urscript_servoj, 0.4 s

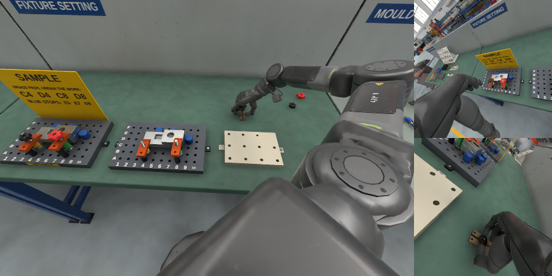R joints 85 84 -110 75 137 -52 -81, 392 -525 7, 0 0 -100, 66 76 0, 11, tips 18 28 106, 18 64 108, 6 44 71, -10 41 64, -21 39 57. L joints 120 42 -72 103 87 -104 61, 428 164 430, 0 0 -100, -100 0 0, 96, tips 15 12 123, 21 -106 124, 4 -106 125, -13 -107 122, -28 -104 102. Torso joints 341. Base. Head -38 51. Camera 56 -49 546, 48 -39 -79, -62 -79 1
servoj([1.4757, 1.4619, -1.9130, 1.3165, 2.3915, -0.9011, -1.4118]) # right
rq_move(226) # right
set_thumb([0.018, 0.028, 0.106]) # right
set_index([0.018, 0.064, 0.108]) # right
set_middle([0.006, 0.044, 0.071]) # right
set_ring([-0.010, 0.041, 0.064]) # right
set_little([-0.021, 0.039, 0.057]) # right
servoj([2.0915, 0.7283, -1.2626, 1.8062, 1.5208, -1.8065, 1.0567]) # left
rq_move(0) # left
set_thumb([0.015, 0.012, 0.123]) # left
set_index([0.021, -0.106, 0.124]) # left
set_middle([0.004, -0.106, 0.125]) # left
set_ring([-0.013, -0.107, 0.122]) # left
set_little([-0.028, -0.104, 0.102]) # left
set_torso([0.341])
set_base([0.000, 0.000, 0.0000])
set_head([-0.6664, 0.8941])

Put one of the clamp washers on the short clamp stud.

servoj([1.5651, 1.5145, -1.8425, 1.4837, 2.2115, -0.9403, -1.1747]) # right
rq_move(255) # right
set_thumb([0.018, 0.032, 0.104]) # right
set_index([0.018, 0.058, 0.106]) # right
set_middle([0.006, 0.044, 0.067]) # right
set_ring([-0.010, 0.041, 0.059]) # right
set_little([-0.020, 0.039, 0.055]) # right
servoj([2.0911, 0.7296, -1.2624, 1.8065, 1.5209, -1.8062, 1.0559]) # left
set_base([0.000, 0.000, -0.0002])
set_head([-0.6674, 0.8940])
